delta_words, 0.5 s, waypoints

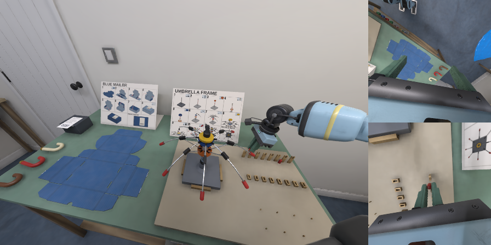R 327 452 409, -20 98 3, 8 -1 100, 12. L -513 65 78, 0 100 0, -98 0 -21, 110. Base. Head -12 36. Camera 1357, 0 59 81, 100 0 0

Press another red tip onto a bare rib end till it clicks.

R right 4 up 3 near 13 tipaway 5 ccw 46 tipright 6 close 1 L right 0 B500500500
